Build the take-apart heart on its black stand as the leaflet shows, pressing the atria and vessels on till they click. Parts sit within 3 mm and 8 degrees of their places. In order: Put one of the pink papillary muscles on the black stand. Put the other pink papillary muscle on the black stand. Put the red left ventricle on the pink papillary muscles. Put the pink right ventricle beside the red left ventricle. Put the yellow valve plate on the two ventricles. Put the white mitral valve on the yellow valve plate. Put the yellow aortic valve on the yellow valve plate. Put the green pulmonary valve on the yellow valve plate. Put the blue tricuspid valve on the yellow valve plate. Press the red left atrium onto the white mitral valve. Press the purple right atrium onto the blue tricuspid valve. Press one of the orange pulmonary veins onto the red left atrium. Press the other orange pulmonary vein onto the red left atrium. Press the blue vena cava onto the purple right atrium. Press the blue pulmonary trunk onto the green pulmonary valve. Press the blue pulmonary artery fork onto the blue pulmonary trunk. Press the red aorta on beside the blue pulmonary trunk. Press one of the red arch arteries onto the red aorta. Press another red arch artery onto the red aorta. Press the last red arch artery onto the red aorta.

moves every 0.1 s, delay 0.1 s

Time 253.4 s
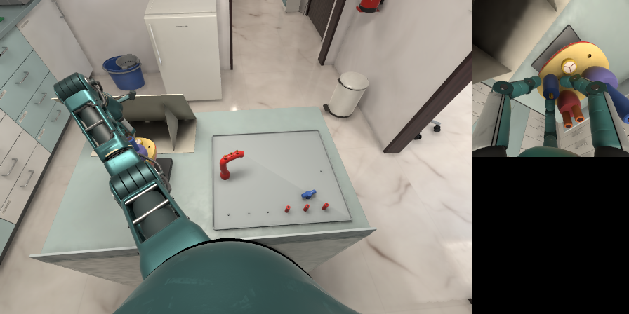C554 R409639369500600498527498404037t500473652i523514652m476514652e453602305 E495554

R500486500e500485500
R500479500e500479500
R501474500e500477501
R500473500e499477501
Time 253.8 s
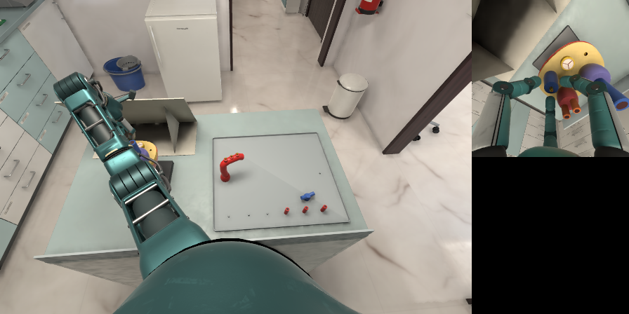C554 R409639369500600498527498404037t500473652i523514652m476514652e453602305 E495554

R500478500e500479500
R500480500e500480500
R500481500e500480500
R500479500e500480500
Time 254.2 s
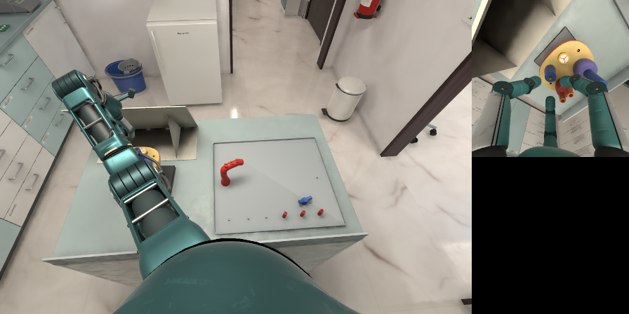C554 R409637369500600498527498404037t500473652i523514652m476514652e452602305 E495554

R500480500e500480500
R500481500e500481500
R500482500e500481499
R500482500e501481499
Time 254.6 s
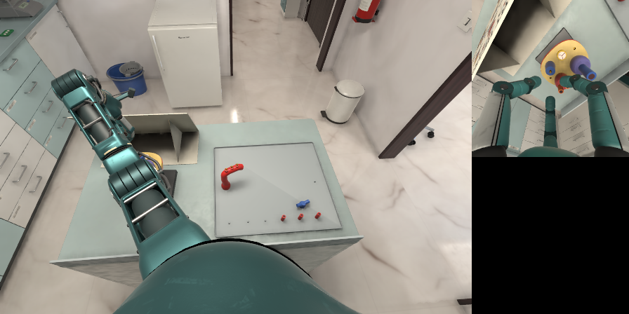C554 R409637369500600498527498404037t500473652i523514652m476514652e452601305 E495554

R500484500e501482499
R501491500e501488499
hold
hold
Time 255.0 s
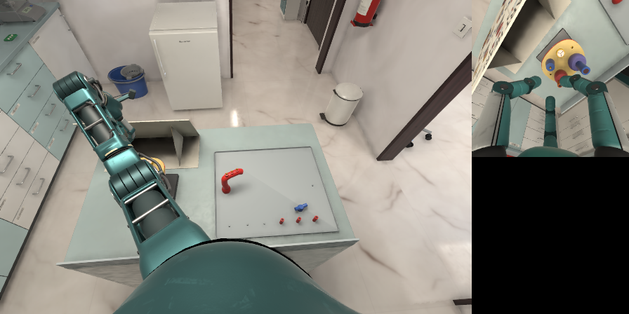C554 R409639369500600498527498404037t500473652i523514652m476514652e453602305 E495554

hold
R499499500
Rt500499500
R503496501500501500500t500495500i504502500m496502500
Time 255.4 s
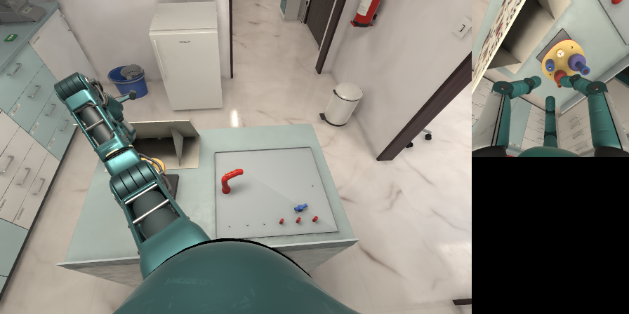C554 R409639369500600498527498404037t500473652i523514652m476514652e453602305 E495554

R508491503500504500500
R517489507501508500500
R527491511501512499500
R538495514500518499500
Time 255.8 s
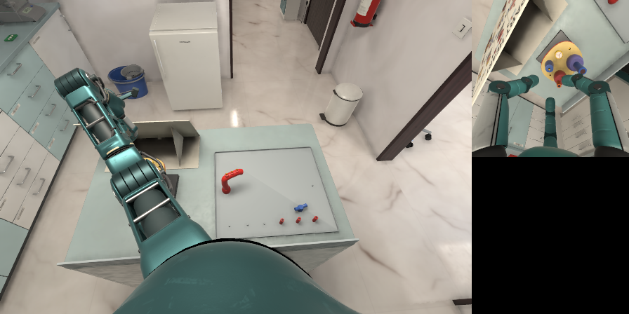C554 R412636371500600499521499402045t500469652i527515652m473515652e454602306 E495554

R546497517500522499500
R554501518501526499500
R560504516501528499500
R563508514501530499500
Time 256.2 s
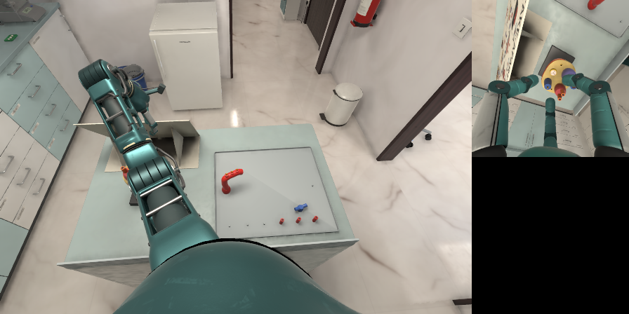C554 R430635377501600499491499400046t500469652i527516652m473516652e460604309 E495554

R564509512501530499500
R563510508501530499500
R563511505502530499500
R563513502502531499500
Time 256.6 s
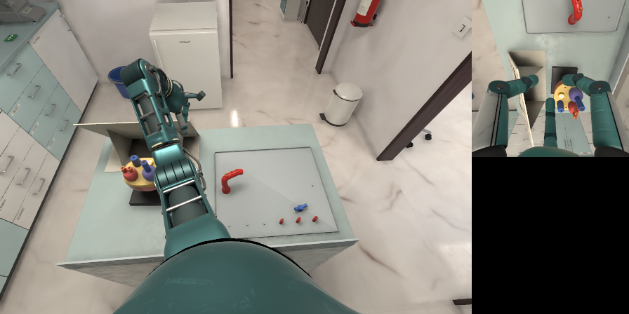C554 R457639382501600500449501414046t500469652i527516652m473516652e471609312 E495554

R564514500502531499500
R564515497502531500500
R563516495502531500500
R562518492502531500500
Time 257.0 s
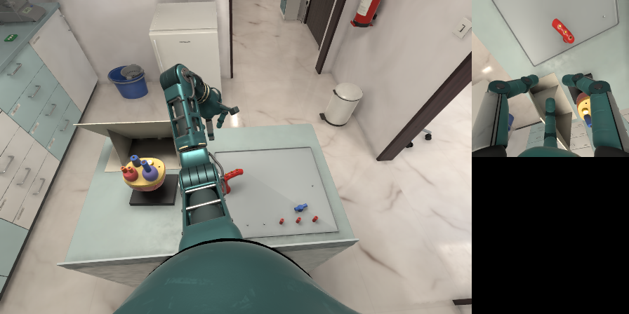C554 R484644383502600503417503445046t500469652i527516652m473516652e483614313 E495554

R561519490503532500500
R560520487503532500500
R559521485504532500500
R558522483504531501500
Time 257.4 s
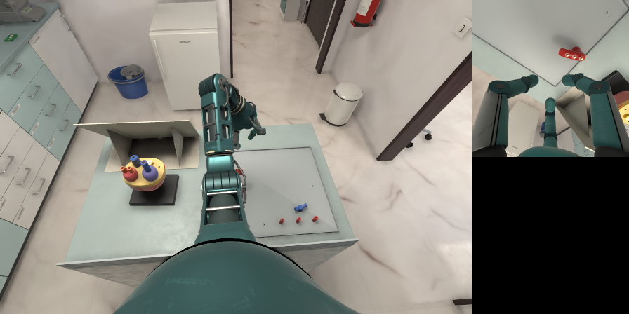C554 R509652379503600506401503488046t500469652i527516652m473516652e495618311 E495554

R557523481504531501500
R555525478504531501500
R553528475504531501500
R551529473504531501500
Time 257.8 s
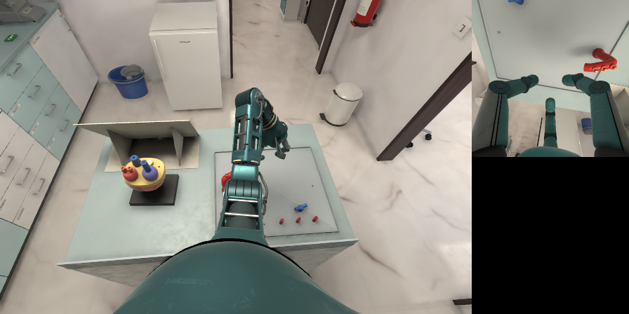C554 R533662371505599511406501533046t500469652i527516652m473516652e507622307 E495554

R549531470504531502500
R544533467503530502500
R539536464501528503500
R531538464499525503500
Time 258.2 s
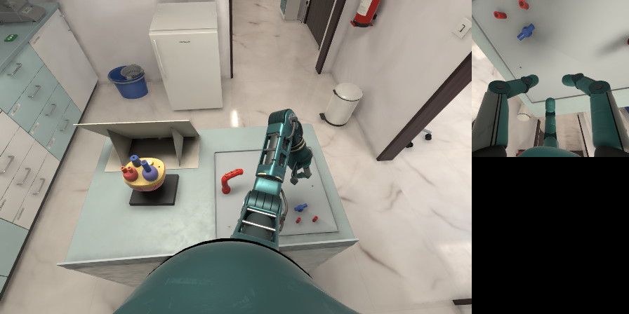C554 R552674361507599514426496567046t500469652i527516652m473516652e518627301 E495554

R523539464498522504500
R514536470497517503500
R508534477497512503500
R504529486498507502500
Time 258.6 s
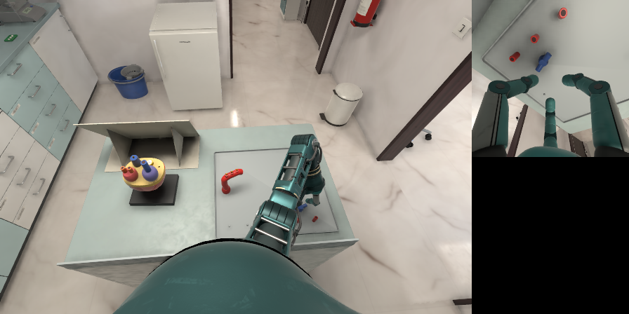C554 R564691344506599509456494590046t500469652i527516652m473516652e524629295 E495554

R503524492499504501500
R501515497
R500506499
hold
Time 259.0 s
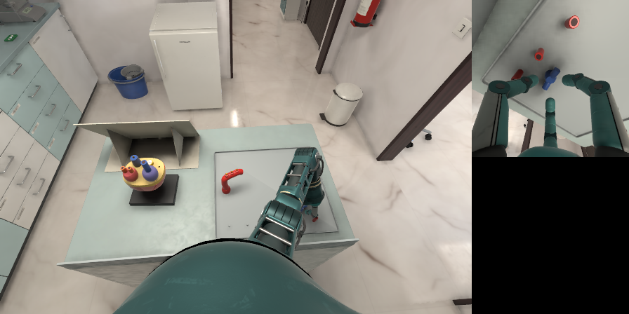C554 R566702340505600507463495593046t500469652i527516652m473516652e527628295 E495554

hold
R500505500
R500511500
R500514501
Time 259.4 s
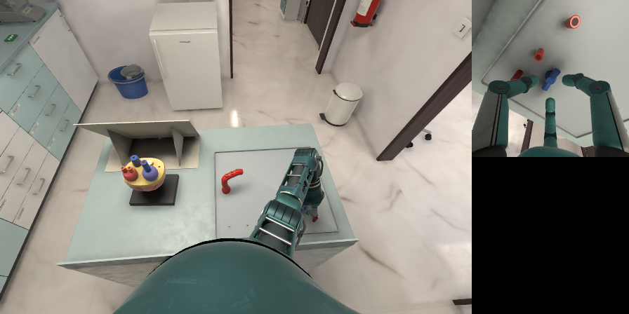C554 R566702340505600507463495593046t500469652i527516652m473516652e527628296 E495554

R500515501
R499514500501500499500
R500511500
R499506499
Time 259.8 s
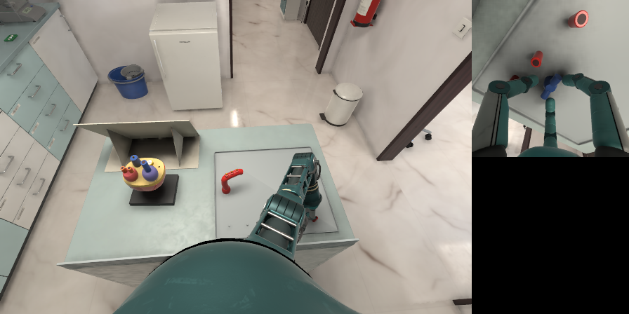C554 R566709340505600507463495593046t500469652i527516652m473516652e528625298 E495554

hold
R500501500
Rt500503500i498499500m502499500
Rt500508500i493496500m507496500
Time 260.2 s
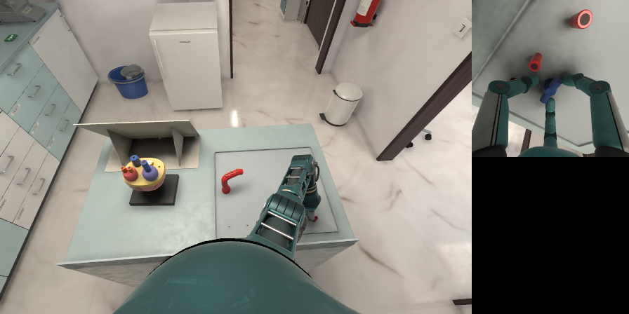C554 R566710340506600508463495593046t500469652i527516652m473516652e528625298 E495554

Rt500512500i490494500m510494500
Rt500512500i490494500m510494500
Rt500512500i490494500m511494500
Rt500505498i494497497m506496497
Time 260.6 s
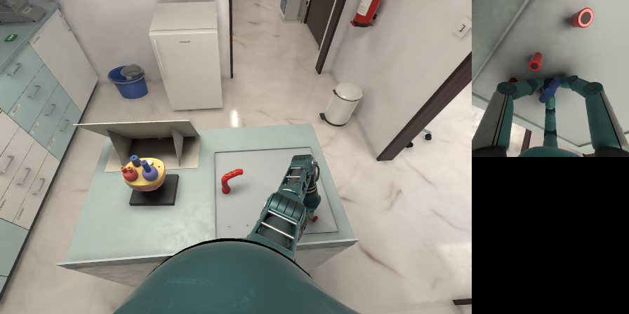C554 R566710340506600508463495593026t500480653i519511652m481511653e528625299 E495554

Rt500513492i483490489m517490489
Rt500522485i472484479m528484479
Rt500525485i470483478m530483478
hold
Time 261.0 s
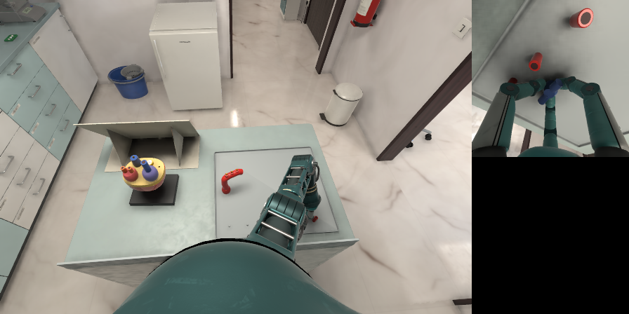C554 R566710340506600508463495593020t500483651i516509651m484509652e528625299 E495554

Rt500523487
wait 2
R500495500
R500490500
R499487499
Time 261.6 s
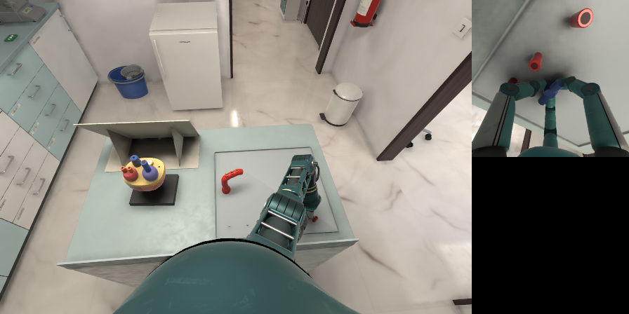C554 R566710340506600508463495593019t500483651i516509651m484509651e528625298 E495554

R499487500
R500491500
hold
hold
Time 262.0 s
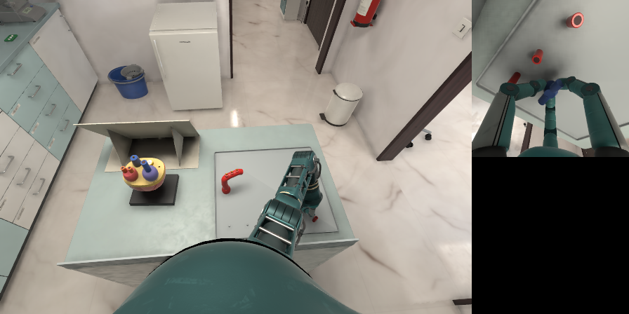C554 R566705340506600508463495593019t500483651i516509651m484509651e527628296 E495554

hold
R499491501
R499481503500499500500
R498472507501497499500
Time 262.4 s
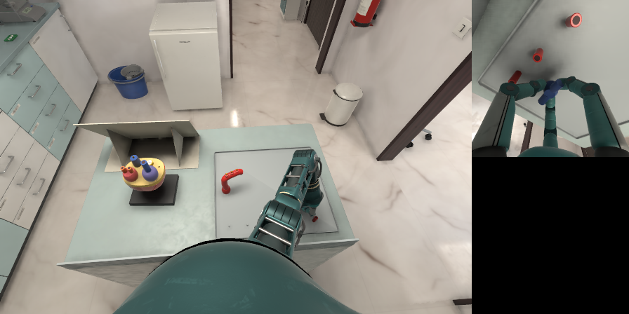C554 R565702340506600508463495593019t500483651i516509651m484509651e526628295 E495554

R497467511502495498500
R494463520503491497500
R491459530505487496500
R484457537505482496500
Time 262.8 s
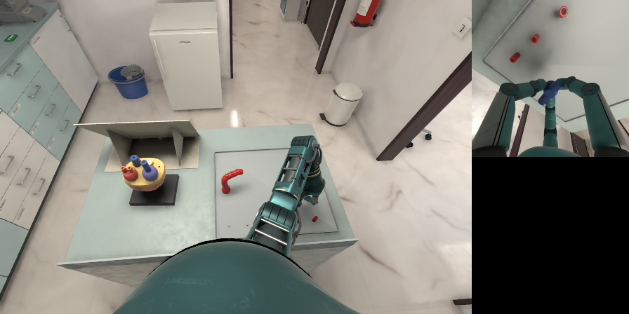C554 R564688347508599512453493588019t500483651i516509651m484509651e524629295 E495554

R476458539504479496500
R467461537502476496500
R460464534500474497500
R454468531498472498500
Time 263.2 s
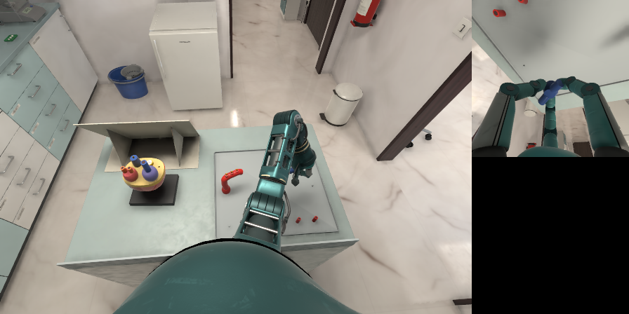C554 R553671363508598519428493569019t500483651i516509651m484509651e518627301 E495554

R450470529498471498500
R448473525497471498500
R445475522497470498500
R443478519497470498500
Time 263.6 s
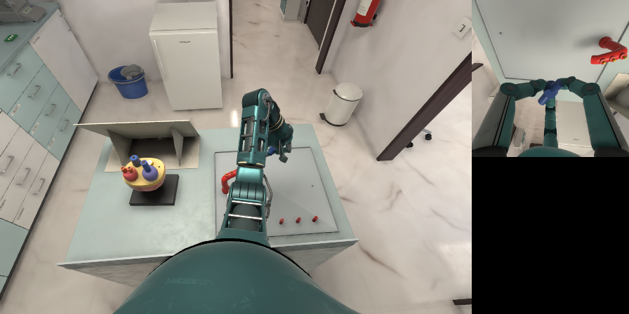C554 R531659374503598518406497533019t500483651i516509651m484509651e508623307 E495554

R441480517498470498500
R440482514498470498500
R439484512499470498500
R438485510499470498500
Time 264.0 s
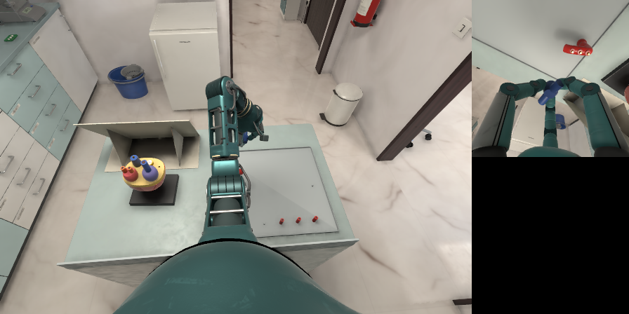C554 R506650381500599515401501489019t500483651i516509651m484509651e496620310 E495554

R438487507499470498500
R437489505500469498500
R437490502500470499500
R436492500501470499500
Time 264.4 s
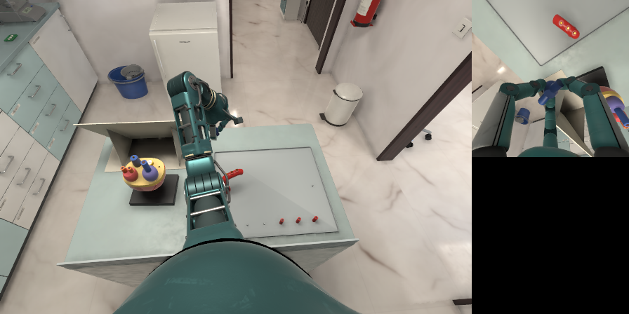C554 R480645383497599513415504448019t500483651i516509651m484509651e484618310 E495554

R435493498501470498500
R436496495502471498500
R436497492502471498500
R437500489502471499500
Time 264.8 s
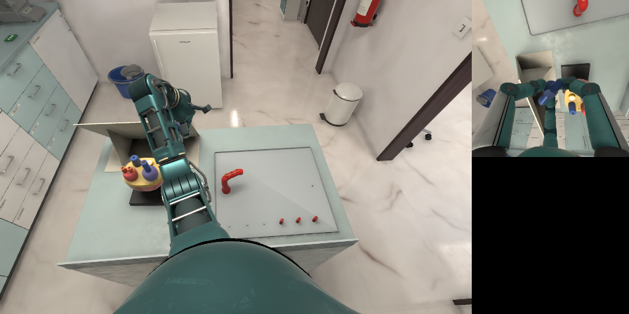C554 R453643382495599512444508417019t500483651i516509651m484509651e473616307 E495554

R437502487502472499500
R439506484503473498500
R441509482503473498500
R447515481502476499500
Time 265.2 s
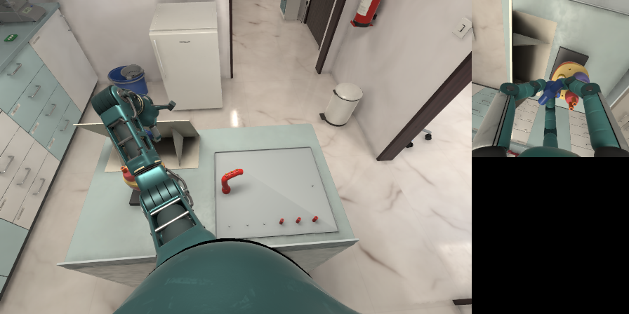C554 R427644376494599513483512402019t500483651i516509651m484509651e463615302 E495554

R455520482502479500500
R469525487502485500500
R483527492501492500500
R494524497500497500500
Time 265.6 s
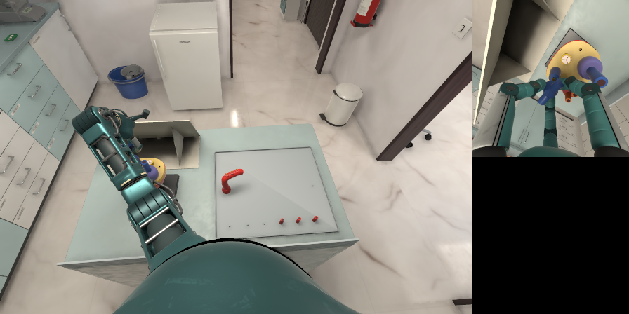C554 R410653370492599514509514401019t500483651i516509651m484509651e458617297 E495554

R498519499
R500510500
R501503500501500501500
hold
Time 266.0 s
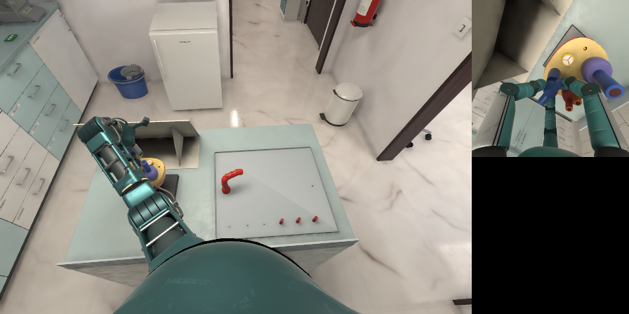C554 R409660369491599513511514402019t500483651i516509651m484509651e458619295 E495554

hold
R500502500
R500504500499501499500
R500505500
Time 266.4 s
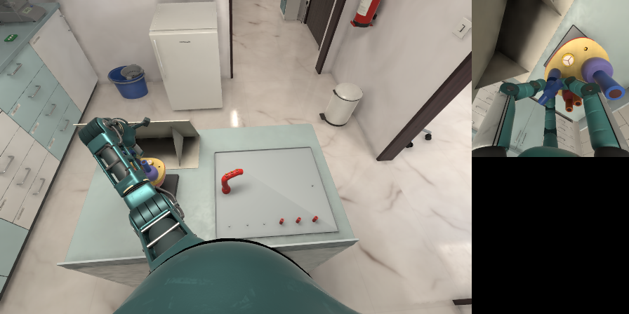C554 R409660369491599514511515402019t500483651i516509651m484509651e458619295 E495554

R500503500t500522487m530484478
R500503500
R500503500
hold
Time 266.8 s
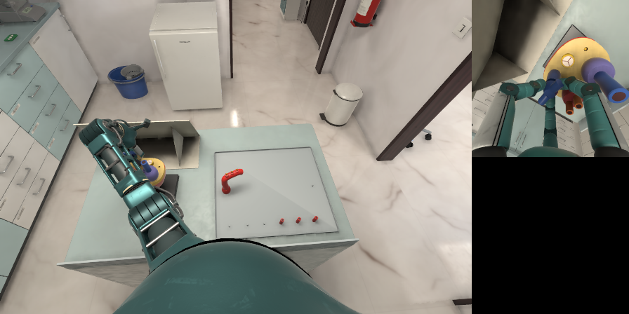C554 R409662369492599513510514402019t500483651i516509651m484509651e458619295 E495554

R500501500
hold
Rm530484478
Rm530484478
R501502500i471482478m530484478
R501504500m530484478
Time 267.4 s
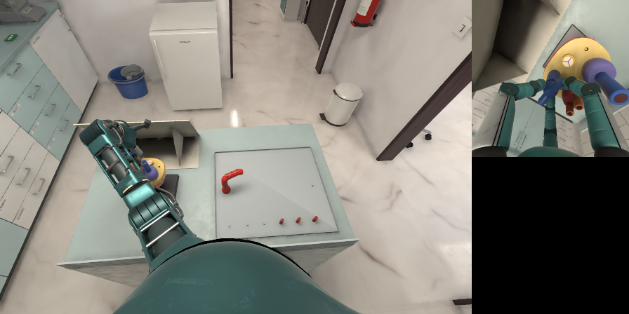C554 R409662369492599513510514401019t500483651i516509651m484509651e458619295 E495554

R500505500m530484478
R500504500m530484479
Rt500522488m530484479
R500503500m530484479
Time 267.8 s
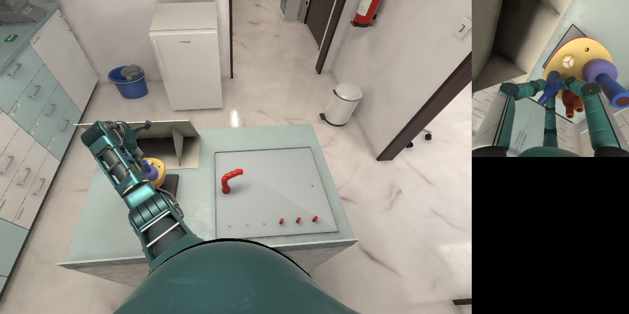C554 R409664369492599513510514402019t500483651i516509651m484509651e458619295 E495554

Rm530484479
Rm530484479
Rm530484479
R500502500m530484479
R500501500t500517491i477486485m524488485
Rt500506497i492495496m509496496
Rt500499500i501500500m499500500
Rt500499500
R500501500t500499500i501501500m499501500
Rt500498500i501501500m499501500
Rt500494500i505503500m495503500
Rt500488500i510506500m490506500
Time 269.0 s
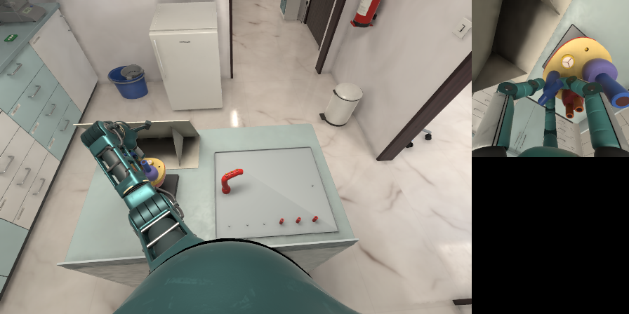C554 R409664369492599513510514401025t500480651i518511652m482510652e458619295 E495554

Rt500490501i508504501m492505501
hold
hold
hold
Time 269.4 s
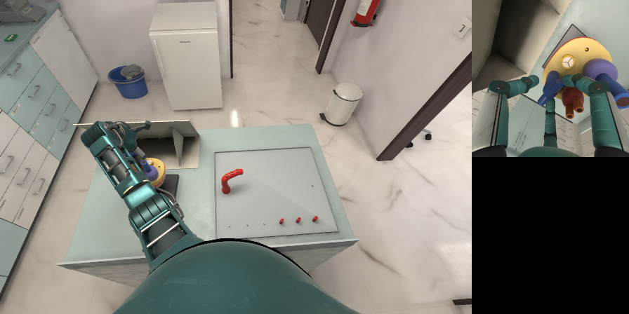C554 R409664369492599513510514401045t500469652i527515652m473515653e458619295 E495554

R500492500
R500482500t500498500i502501500m498501500
R501472500500501500500
R503467501500504500500
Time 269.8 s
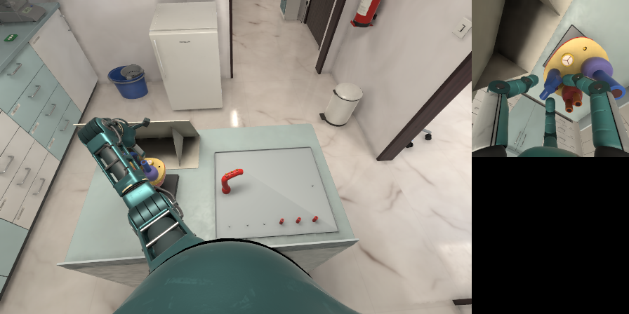C554 R409660369492599513510514401047t500468652i528516653m473516653e458619295 E495554

R510471502499514502500
R518480503499524504500
R523489504500531507500
R524494504503534509500
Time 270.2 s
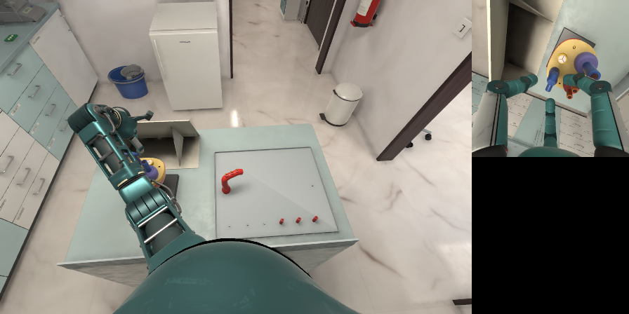C554 R414648370491598515485513402050t500467652i529517652m472516653e457616297 E495554

R525497503505534512500
R524499502507533514500
R524501501508532515500
R523502501508531516500
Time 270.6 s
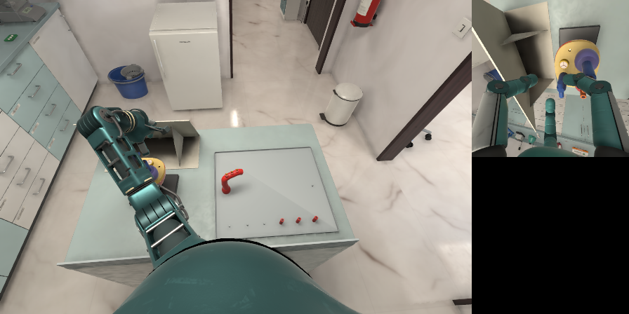C554 R424647371483594529439513422050t500467652i529517652m472516653e461621295 E495554

R523503501507530518500
R523504500507530519500
R523504500506530520500
R522504499505529521500
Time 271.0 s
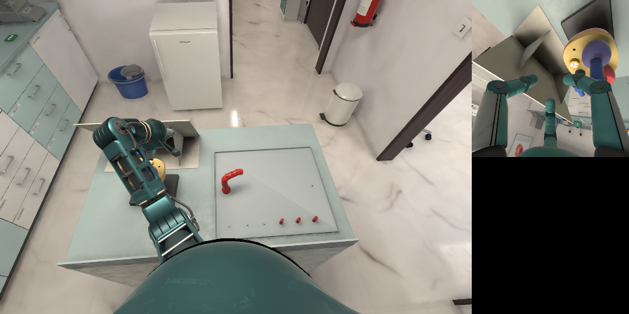C554 R434648372476584548410499457050t500467652i529517652m471516653e467628290 E495554

R523505499504528522500
R523506499504528523500
R523506499503527524500
R523507498502527525500
